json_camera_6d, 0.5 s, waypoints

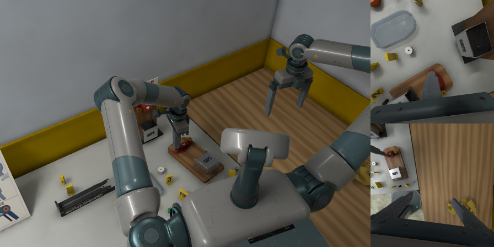R 367 -60 1428, -5 72 69, 93 -22 30, 128. L -38 92 1605, -5 72 69, -37 -66 66, 0. Base. Camera 1239, 5 -72 -69
{"right": {"position": [0.367, -0.060, 1.428], "rotation": [-0.366, -0.657, 0.659, 0.929, -0.220, 0.298], "gripper": 0.128}, "left": {"position": [-0.038, 0.092, 1.605], "rotation": [-0.929, 0.222, -0.298, -0.368, -0.658, 0.657], "gripper": 0.000}, "base": [0.000, 0.000, 0.000]}

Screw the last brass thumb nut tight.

{"right": {"position": [0.367, -0.060, 1.428], "rotation": [-0.367, -0.656, 0.660, 0.929, -0.220, 0.298], "gripper": 0.128}, "left": {"position": [-0.038, 0.100, 1.610], "rotation": [-0.984, 0.082, -0.157, -0.170, -0.688, 0.705], "gripper": 0.000}, "base": [0.000, 0.000, 0.000]}
